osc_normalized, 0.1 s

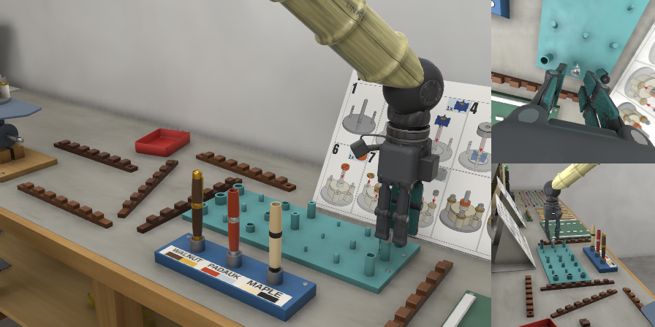R 914 -416 80, -1 0 -100, 98 17 -1, 32. Base. Camera 185 -852 509, 63 69 -37, 74 -67 0

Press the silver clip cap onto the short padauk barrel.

[-0.001, 0.003, -0.023, 0.000, 0.000, 0.000, 0.42, 0.000, 0.000, 0.000]
